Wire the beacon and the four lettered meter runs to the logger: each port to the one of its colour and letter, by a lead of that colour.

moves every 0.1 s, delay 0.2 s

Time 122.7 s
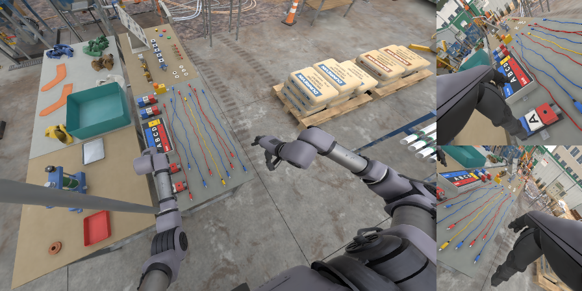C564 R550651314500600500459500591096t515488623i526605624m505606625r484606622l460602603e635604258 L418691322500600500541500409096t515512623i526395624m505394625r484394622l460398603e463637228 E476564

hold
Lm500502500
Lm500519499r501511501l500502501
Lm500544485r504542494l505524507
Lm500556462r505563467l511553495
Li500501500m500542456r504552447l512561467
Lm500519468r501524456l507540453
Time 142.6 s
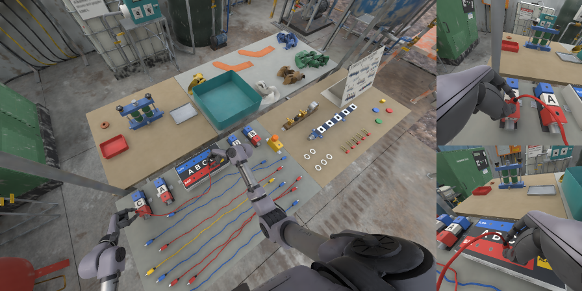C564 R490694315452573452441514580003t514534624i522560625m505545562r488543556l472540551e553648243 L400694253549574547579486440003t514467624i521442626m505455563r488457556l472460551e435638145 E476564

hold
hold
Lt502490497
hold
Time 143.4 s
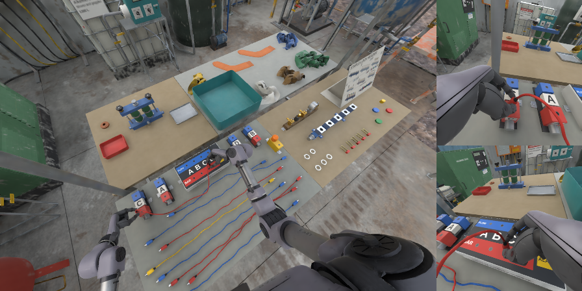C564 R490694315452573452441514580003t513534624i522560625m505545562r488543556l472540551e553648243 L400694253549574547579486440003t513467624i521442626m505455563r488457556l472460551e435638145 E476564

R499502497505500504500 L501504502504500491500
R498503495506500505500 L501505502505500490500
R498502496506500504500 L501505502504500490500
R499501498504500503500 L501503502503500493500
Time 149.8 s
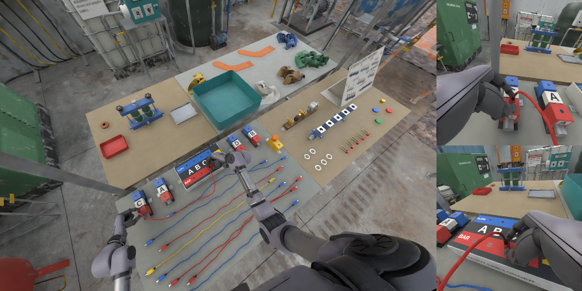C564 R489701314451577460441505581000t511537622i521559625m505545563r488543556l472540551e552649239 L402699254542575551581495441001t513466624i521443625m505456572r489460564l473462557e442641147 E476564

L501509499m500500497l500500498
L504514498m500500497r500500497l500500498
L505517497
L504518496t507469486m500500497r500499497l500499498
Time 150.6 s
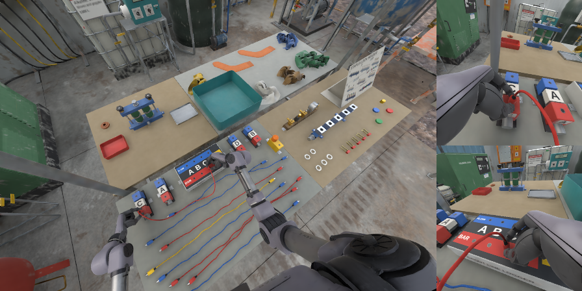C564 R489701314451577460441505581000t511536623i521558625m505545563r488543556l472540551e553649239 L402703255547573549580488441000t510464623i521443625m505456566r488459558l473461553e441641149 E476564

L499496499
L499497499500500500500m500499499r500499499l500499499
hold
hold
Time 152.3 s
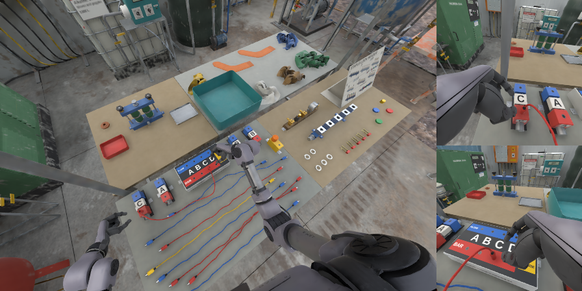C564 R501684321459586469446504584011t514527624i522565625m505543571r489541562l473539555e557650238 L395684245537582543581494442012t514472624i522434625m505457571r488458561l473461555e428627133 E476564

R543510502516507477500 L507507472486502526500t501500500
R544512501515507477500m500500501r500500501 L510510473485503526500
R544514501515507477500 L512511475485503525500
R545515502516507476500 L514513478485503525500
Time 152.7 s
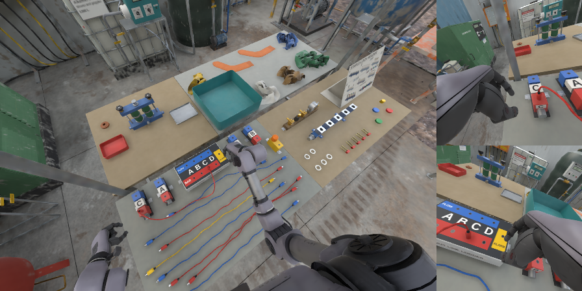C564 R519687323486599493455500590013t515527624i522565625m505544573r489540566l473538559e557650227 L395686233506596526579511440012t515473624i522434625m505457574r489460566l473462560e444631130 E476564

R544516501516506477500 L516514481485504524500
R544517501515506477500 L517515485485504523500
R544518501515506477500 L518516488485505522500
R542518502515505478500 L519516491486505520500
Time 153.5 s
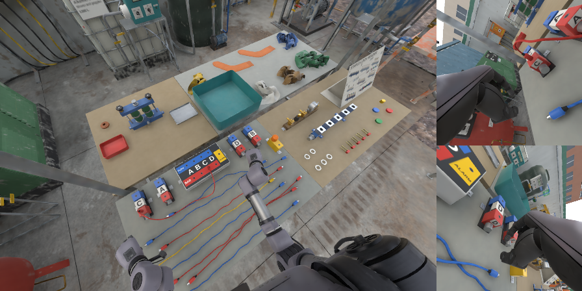C564 R557698327546584530467484593012t515527624i522565625m505544574r489540566l473538560e569650214 L407697219447584489558527423012t515473624i522434625m505457574r489460566l473462560e481636137 E476564

R526519501509502487500 L521523505488506515500
R520518501507501490500 L517522505491504511500
R512516501505501494500 L510519505495503507500
R505511501 L504512503
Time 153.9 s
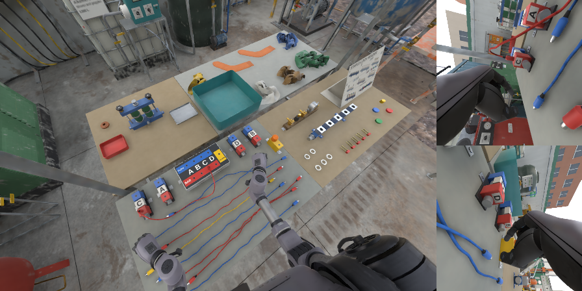C564 R569705327563567539467478592012t515527624i522565625m505544574r489540566l473538560e576649217 L415705220429567481546525415012t515473624i522434625m505457574r489460566l473462560e486638143 E476564

R502505500 L501505501499501501500
R501502500500500500500
hold
L499500500
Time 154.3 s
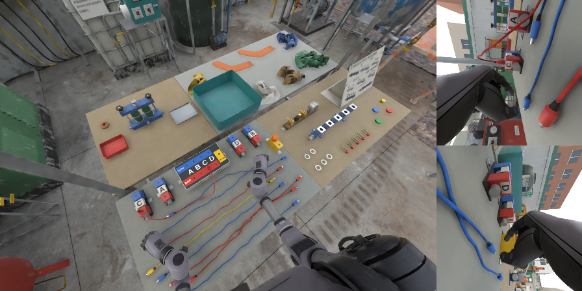C564 R572709327566564540467476591012t515527624i522565625m505544574r489540566l473538560e577649219 L417709221425563480543524413012t515473624i522434625m505457574r489460566l473462560e485640145 E476564

R499499500
hold
hold
R500508500 L501507500
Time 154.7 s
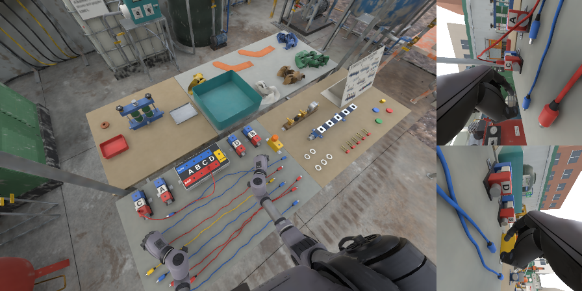C564 R572709327566564540467476591012t515527624i522565625m505544574r489540566l473538560e577649219 L417710221425563480543524413012t515473624i522434625m505457574r489460566l473462560e485640145 E476564

R500516500 L501515499500501499500
R500518501 L500518499500502499500
R500517500499500500500 L500516500
R500513500 L500512500
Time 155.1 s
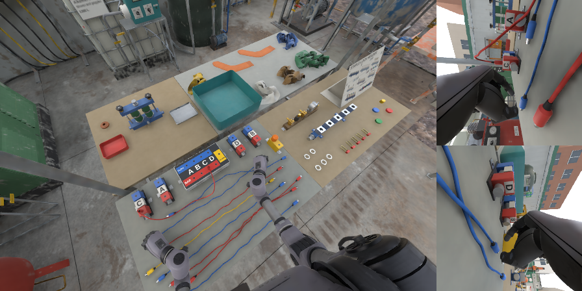C564 R572714328566564540467476591012t515527624i522565625m505544574r489540566l473538560e577650221 L417714221425564481542524412012t515473624i522434625m505457574r489460566l473462560e483641146 E476564

R500509501 L500508500
L500505500
R500503499 L500503500500500500500
Rt503499501
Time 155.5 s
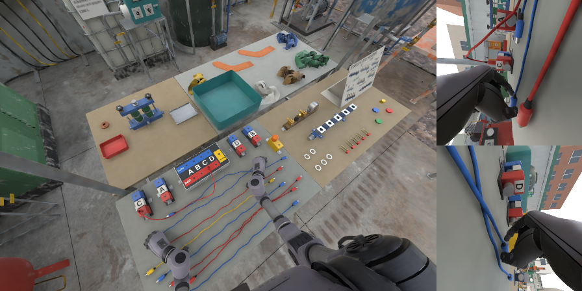C564 R571718328566564540467477592012t513528624i522565625m505544574r489540566l473538560e576650223 L417718221425564481542524412012t513472624i522434625m505457574r489460566l473462560e482642148 E476564

Rt504499501 Lt503501501
Rt504500501 Lt503500501i500501500
R501501499t503503500i500496500 L499501499t503497501i500505500
Rt503504500 L499500499t503496500
Rt503504500 Lt503495500i500505500
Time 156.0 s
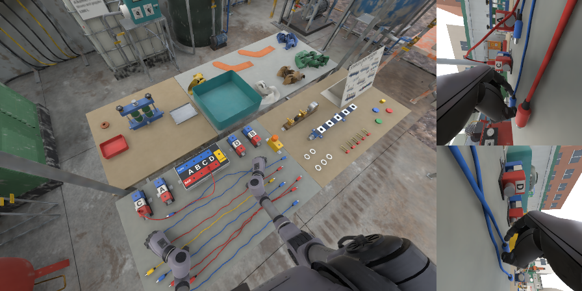C564 R571718328566564540467477592011t512529624i522565625m505544574r489540566l473538560e576650223 L418718221425564481542523412010t513472624i522435626m505457574r489460566l473462560e482642148 E476564

R500500500t503504500i500496500 Lt502495500i499505500
R498500499t503504500i500496500 Li500505500
R495499497t502504500i500496500 L500499500t502497499i500504499
R493497495t502500500i500499500 L500497500t503489497i499510496m500500498r500499498l500500498
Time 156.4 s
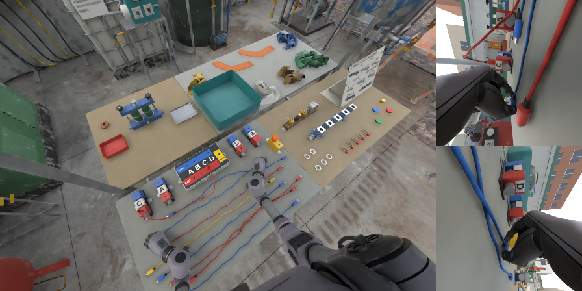C564 R571718327566564540467477592005t514532624i522560626m505544574r489540566l473538560e576650223 L417718221425564481542523412005t513468625i522440626m505457574r489460566l473462560e482642148 E476564

R492495494t501507498i499492497m500500499r500500499l500500499 L500494499t503482493i499517492m500500497r500500497
R490491492t501513495i499486494m500500497r500500497l500500497 L502486496500499498500t501489496i499509496m500500497l500500497
R486486490t500509498i499492497 L504478491501497496500t502492498i500506498m500500497r500500497
R484481487500501501500i499492498m500500497r500500497 L503470481503493492500m500500497r500500497l500500498
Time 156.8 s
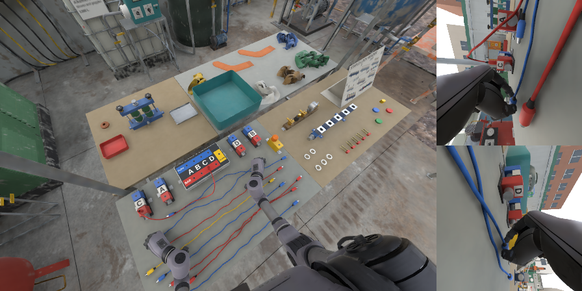C564 R567715325566564540467477592002t513534624i521558625m505544572r489540564l473538558e574650220 L418714220427565481543523413002t512467624i521442625m505457571r489460563l473462557e483641146 E476564

R484477486500501502500t503508498m500500497r500500497l500500498 L501467473506490488500t504490497i499509497m500500497l500500498
R484472486500501504500i499492497m500500497l500500498 L498467470508487484500t503488496i499511495m500500497r500500497l500500498
R483468486500502506500m500500497r500500497l500500498 L497469473510486482500t503486496i499513495m500500497l500500498
R484465488500503508500m500500497r500501497l500500498 L498474479512487480500t503484495i499515494m500500497r500499497l500499498
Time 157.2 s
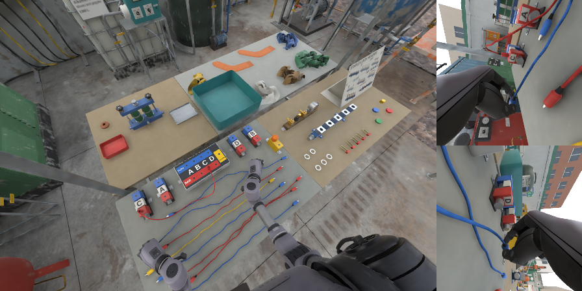C564 R561707320564566539469476592003t513534624i521558626m505544569r489540561l473538555e570649211 L419703211440577478557521420002t513467624i521442625m505457568r489460560l473462555e491633137 E476564

R488466492500503509500t502511497i499490497m500500497l500501498 L501481486513488480500t504482494i499516493m500500497l500499498
R496468500499503511500t502513496i499488496m500500497r500501497l500501498 L505486495513489479500t505482493i499517492r500499498l500499498
R503469509499504512500t503515495i499486494m500500497r500501498l500501498 L508490503513491477500t505481493i498518492m500499498r500499498l500499498
R510470518499504513500t504517494i499484493m500501498 L513494513513494476500
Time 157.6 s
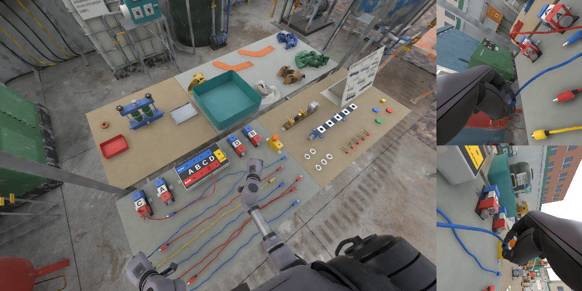C564 R556693316556575536476473593002t513534624i521558625m505544565r488541558l473538553e564647203 L420695205469594486575515435001t512466624i521443625m505456564r488459557l473461553e494627130 E476564

R514473523499505514500t504518493i498483492m500501498r500501499l500501499 L517497520513497476500
R517475529498505516500t504519493i498482492r500501499l500501499 L522498528514499475500
R517477533498505516500 L525497534514502476500t507483495i499516494r500499500l500499499
R514479534498504517500l500501499 L527496539514505476500t507481494i499518493
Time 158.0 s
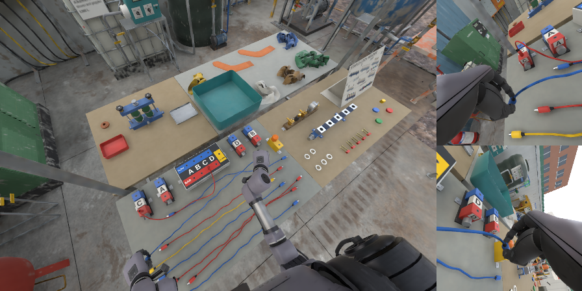C564 R561682325542585531488471595002t512535623i521558625m505545563r488542556l472539551e569649210 L428693213503600504581500441001t511466623i521443624m505455563r488458556l472461551e492628131 E476564

R512481535497505517500t506516495i499485494 L529495542513508477500
R510484535497505517500t506514496i499487495 L530493544512510478500t506481493
R508487536497505518500t506516495i499485494 L529491547512512480500
R505490535497505519500t505518494i498483492 L530489549513514480500
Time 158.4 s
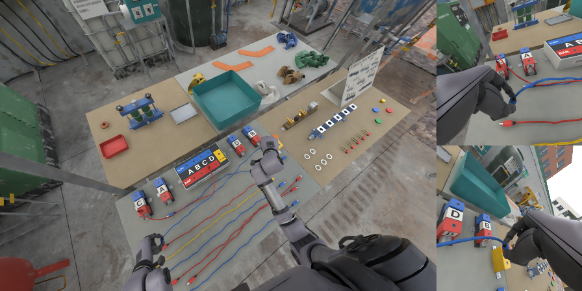C564 R565675339522594526500474596002t512534624i521558625m505545563r488543556l472540551e581649227 L441691230535592520572487432002t512466624i521443625m505455563r488457556l472460550e488634137 E476564

R501493533497504518500t505519493i499482492 L528488550512515482500
R498497532497504518500 L525486550512516484500
R497499533497505518500 L523485554512518486500
R496502532497505518500 L520485556512518488500
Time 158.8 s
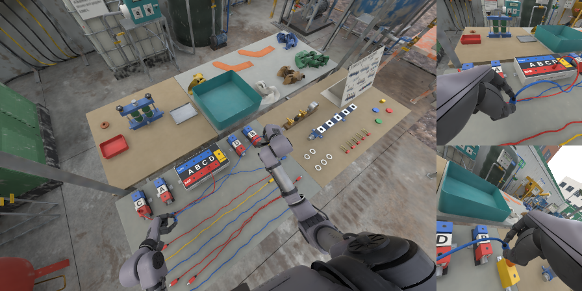C564 R565672352497598520513480597002t512534624i521558625m505545563r488543556l472540551e589646243 L454685251561575524552485416002t512466624i521442625m505455563r488457556l472460550e481643150 E476564

R494505530497504518500 L515485559511518489500
R493508529496504519500 L511486562510518491500
R493509528496504519500 L506488564509517494500
R493512527497504519500 L501492566507515497500
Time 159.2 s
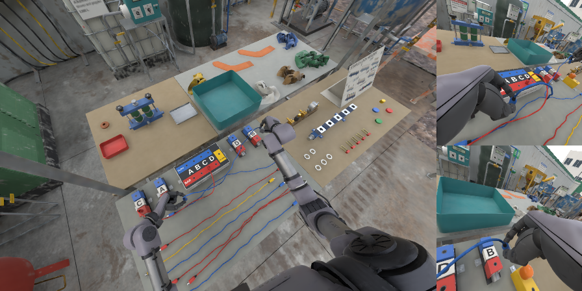C564 R562674365473595516523490597002t512534624i521558625m505545563r488543556l472540551e590642255 L461678274577562517527493404002t512466624i521442625m505455563r488457556l472460550e472650172 E476564

R493515526497504518500 L498496566504513499500
R494519524496505517500 L497501565501510501500
R494521523496504517500 L496506564499508504500
R496524518497504516500 L498515560496507507500
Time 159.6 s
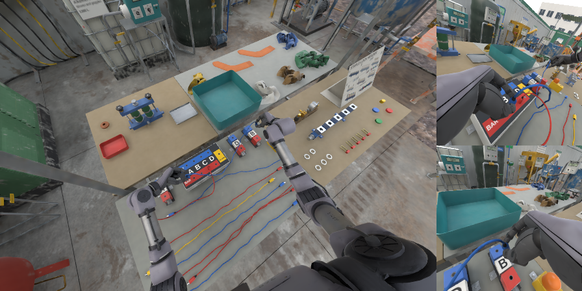C564 R558681377448584513530504595002t512535624i521558625m505545563r488543556l472540551e587639264 L461676303581559504506499400002t512466624i521442625m505455563r488457556l472460550e462648202 E476564

R497524514498503513500 L500521554493506510500
R498522509498502509500 L502527540492505512500
R499519506498502506500 L503531528493504512500
R499516503 L503529514495502509500
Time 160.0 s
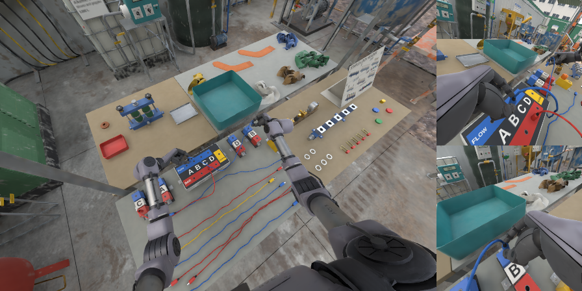C564 R556689382435575512532512594002t512535624i521558625m505545563r488543556l472540551e582636272 L461684322574567493498492400002t512466624i521442625m505455563r488457556l472460550e457636229 E476564

R499513500t507516495i499485494 L501522506497501506500
R499508500500500500500t506510497i499491496 L500514502
Rt505508498i499493497 L500506501t507481493i498519491
R500500501i499492497 L500502500500500501500t507484494i499516493
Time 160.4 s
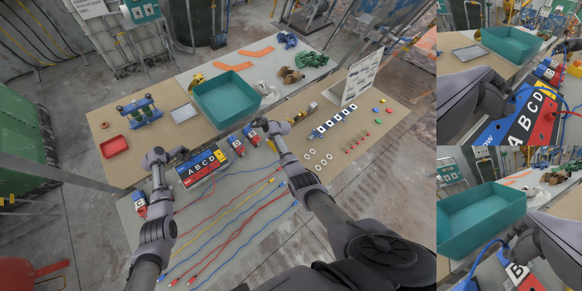C564 R556694383434574512533514593002t514534624i521558625m505545563r488543556l472540550e580635274 L461693326567573487496486401002t512466624i521442625m505455563r488457556l472460550e455630237 E476564

Lt507490497i499510496m500499499
Lt506492498i499507497
hold
Lt502491497
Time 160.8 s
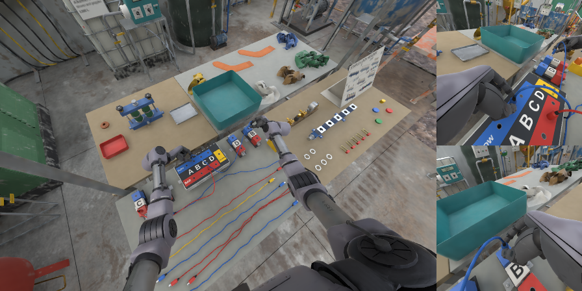C564 R555694383434574512533514593003t515534624i521559625m505545563r488543556l472540550e580635274 L461694326567573487496486401004t515467624i521442625m505455562r488457556l472460550e456630237 E476564

hold
L500500500501500500500
R499501500 L501502500504500499500
R497502501500500499500 L503503499508500498500
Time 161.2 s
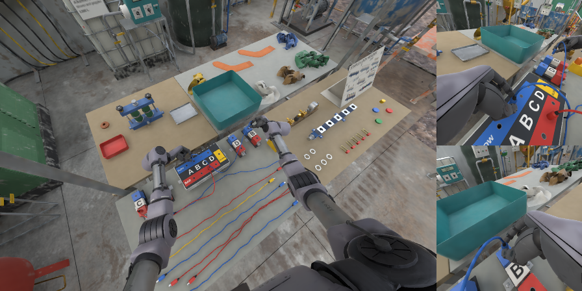C564 R555694383434574512533514593003t515534624i521559625m505545563r488543556l472540550e580635274 L461694326567574487496487401004t515467624i521442625m505455562r488457556l472460550e456630237 E476564

R495503501500500498500t501508497 L503504498510500498500
R495502501 L503504498510499499500
R497501500501500499500 L502503499507499499500
L501501500503500499500
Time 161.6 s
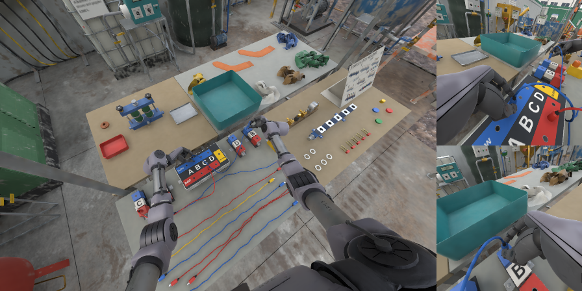C564 R554695383435575512533513593003t514533624i521559625m505545563r488543556l472540551e578635275 L463695325568573497496499400004t515467624i521442625m505455562r488457556l472460550e456633233 E476564

R500501500
hold
hold
L500501499t501491498i499508498
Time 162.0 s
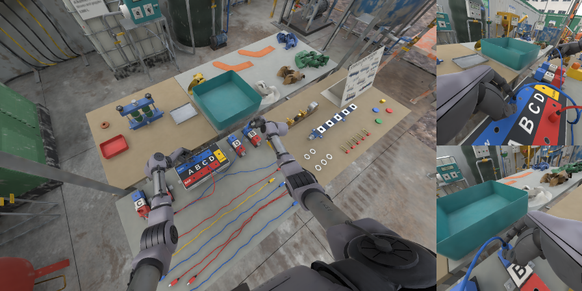C564 R554695383435575513533512594003t514533624i521558625m505545563r488543556l472540550e578635275 L463696326569573499496502400004t515467624i521442625m505455562r488457556l472460550e456634232 E476564

hold
hold
hold
R500501501499500500500
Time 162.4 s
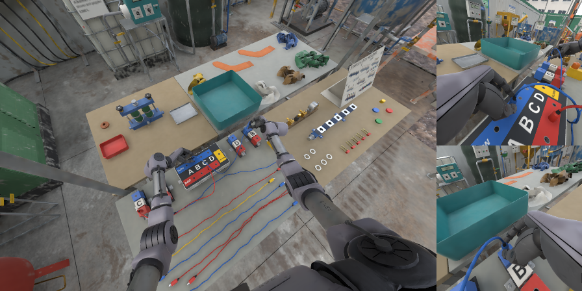C564 R554695383435575513533512594003t514533624i521558625m505545563r488543556l472540550e578635275 L463696325569573499496502400004t514467624i521442626m505455562r488457556l472460550e456634232 E476564

R499502501498500500500 L500502500499500499500
R499503501 L500503501
R499504500 L499503501499500500500
R500504500 L500504499
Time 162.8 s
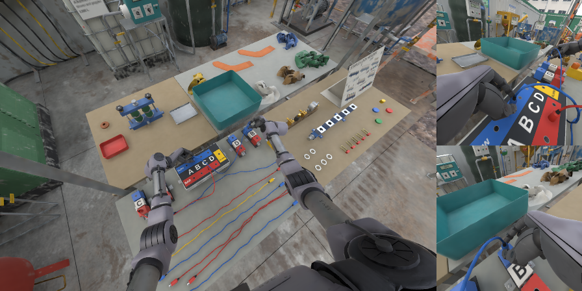C564 R554696383435575512533514593003t514533624i521558625m505545563r488543556l472540550e577634276 L463696325569572498496501400004t514467624i521442626m505455562r488457556l472460550e455633233 E476564

R500504500 L500505499
R500505499 L500505499
R500505499 L500505499
R500506498t501510498 L501506498t501489497i499510496
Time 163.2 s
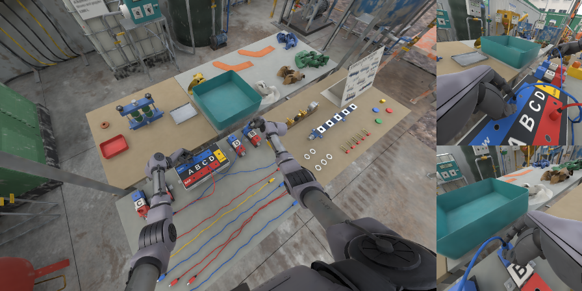C564 R553698384435575512533514593003t514533624i521558625m505545563r488543556l472540550e576634276 L463698325569572498496501400004t514467624i521442626m505455562r488457556l472460550e455632234 E476564

R500507497t501512497i499489496 L501506497t501487496i499512495
Rt501514496i499487495 Lt501485495i499514494
Rt501516495i499486494 L501505497t501483494i499515494
Rt502518494i499484494 Lt501481493i498517492
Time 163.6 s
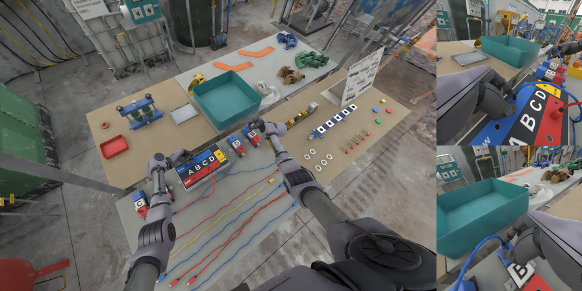C564 R553699384435575512533514593003t514534624i521558625m505545563r488543556l472540550e576634277 L463699325569572498496501400003t515467624i521442625m505455562r488457556l472460550e454632234 E476564

Rt502520493i498482493 Lt502480493i499518492
Ri499483493
R502504498500500501500
R504503499501500505500t503520493
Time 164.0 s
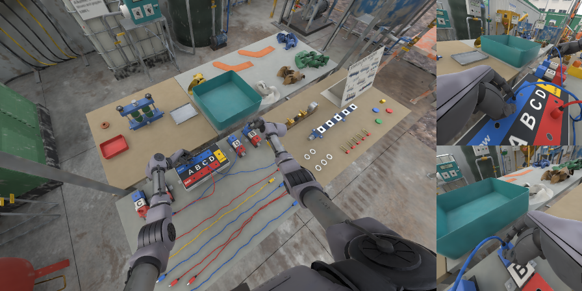C564 R553699384435575512533514593002t513534624i521557625m505545563r488543556l472540550e576634277 L463699325569572498496501400003t513466624i521442625m505455562r488457556l472460550e454632234 E476564

R504503499501500506500
R503505499501500504500
R500507498
R500508497
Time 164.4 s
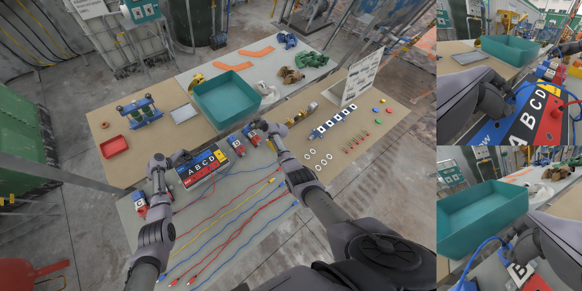C564 R554699384430570513532514594002t513534624i521557625m505545563r488543556l472540550e577633278 L463699325569572498496501400003t513466624i521443625m505455562r488457556l472460550e454632234 E476564

R500507497
hold
hold
hold
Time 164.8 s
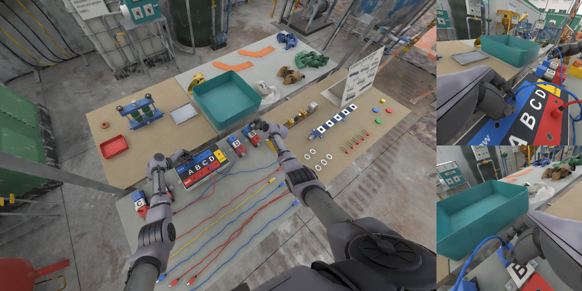C564 R554700384430570514532514594002t513534624i521557625m505545563r488543556l472540550e577633278 L463699325569572497496501400003t513466624i521443625m505455562r488457556l472460550e454632234 E476564

R498504497500500497500t504529488i498475487 L502503499499500503500t504472488i498525487m500501501l500500501
R498503497501500495500t505532486i498473485 L504504498499500505500t505469486i498528485
R497507495t505533485i497472484 L504508495499500504500t505468485i498529484
R499512493t506532485 L503512493t505469486
R499515493 L502515493
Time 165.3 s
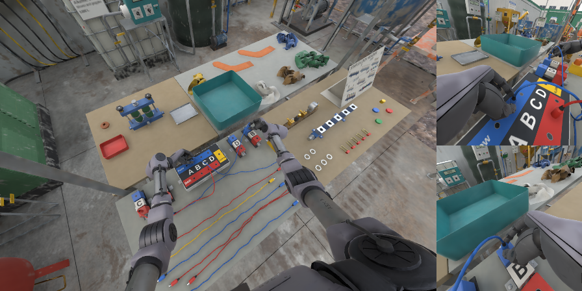C564 R554700384433572515533512594001t512534624i521557625m505545563r488543556l472540550e577634276 L463700325566575497496500400001t513465623i521443625m505455563r488457556l472460551e457633233 E476564

R500517492i498471484 L503517492t506470486i497530483
R499516492 L503516491
R500513492 L503513492
R500508496 L502508495
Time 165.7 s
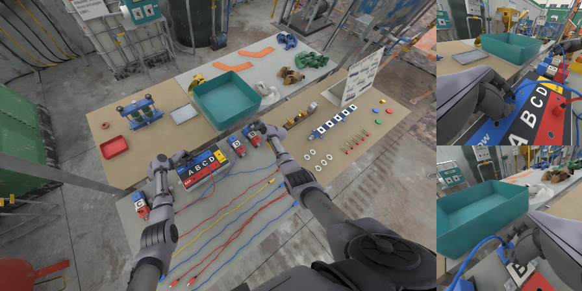C564 R554701383433572515533511594001t512535623i521556625m505545563r488543556l472540550e576634276 L463702325566575497496500400001t513465623i521442625m505455563r488457556l472460551e456633233 E476564

R500502499 L502502499
R500501499 L501501500
hold
hold
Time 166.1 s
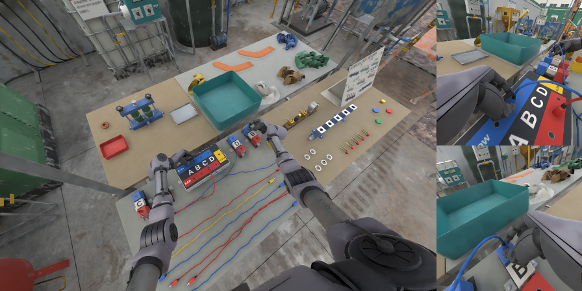C564 R554701384433573514533512594001t511535623i521557625m505545563r488543556l472540550e576634277 L463701325566575496496499400001t513465623i521442625m505455563r488457556l472460551e456632234 E476564

R500501500t506524491i498477489 L501500500t505476491i498523489
R500499500t502508498i499492497 L500499500t502492498i500508497
R500498500t500499500i500501500 L500498501t500501500i500500499
R501496500500500500500 L499496501i500499500
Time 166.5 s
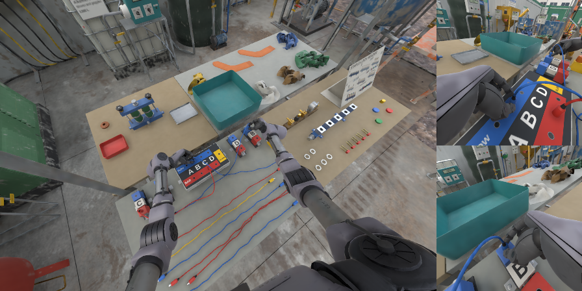C564 R554701384433573514533512594002t511534624i521557625m505545563r488543556l472540550e576633277 L463701325566575496496499400001t512465623i521442625m505455563r488457556l472460551e456632234 E476564

R507489500 L493489503t500501500
R514481499t500499500i500500499 L487480504i500499500
R518472498t500497500i500503500 L483470505t500502500i500498500
R517465497500499499500t502494500i501507500m500499505r500498504l500498504 L482464503500500501500t502505500i501495500m500501505r500502504l500502503
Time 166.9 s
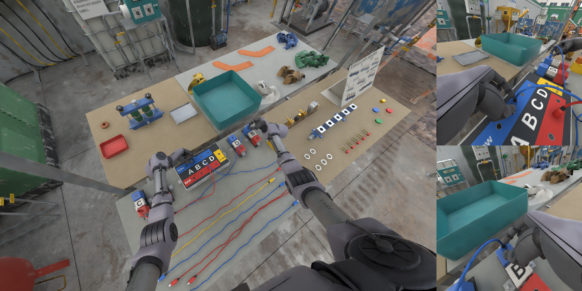C564 R556696384433573514533512594003t511533623i521558625m505545563r488543556l472540551e579634275 L460696326566575497496499400004t512467623i522441625m505455563r488457556l472460551e455632234 E476564

R510466496502498495500t503495501i501506501m500499506r500499505l501497505 L478464496501498505500t502505501i500495501m500500506r500503506l501502505
R502470495504496490500m500500506r500499505l501498506 L472466487503495509500t502504501m500500506r500503507l501502506
R496479492505493485500t502498501i500502501m500500506r500499506l500499505 L464472475505493514500i500498500m500500506r500501506l500501505
R492487491506492482500m500500505r500499505l500500504 L459476468506491518500t501501500m500501505
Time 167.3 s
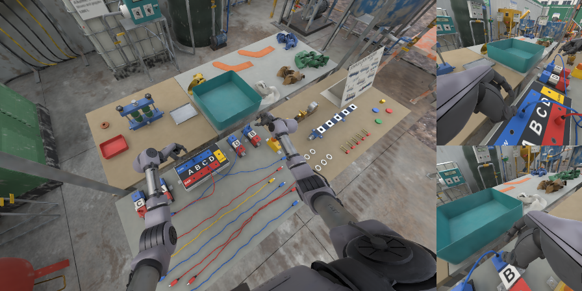C564 R561683382438577515531507595012t513528624i522565625m505544568r488541560l473538555e588636270 L451682325560580500499501400011t514472624i522435626m505456569r489460561l473462556e456636228 E476564

R490491491507491481500t501500500m500499504r500499504 L456478464506490521500r500499503l500500502
R489493489507491481500 L456480462506489522500m500500502
R489494489507491480500m500500501 L457481460506488523500
R489496489507492480500r500500501 L460483460506488524500
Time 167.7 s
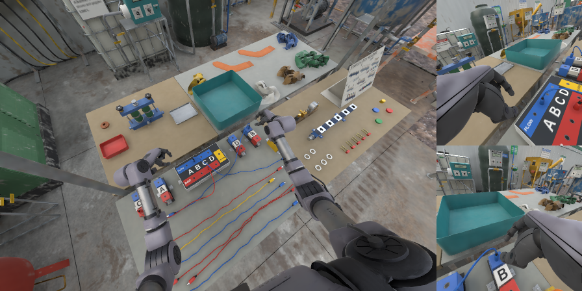C564 R558678378459590516519491598013t515527625i522566626m505543573r489540565l473538559e585639265 L433672311535593515512511401012t515473624i522435625m505457574r489460566l473462559e459645213 E476564

R488496490507492480500 L461483458506488525500
R488497489507492481500 L462483458506488525500
R488498489507491480500 L465483458506487526500
R488499488507491480500 L467483459506486527500
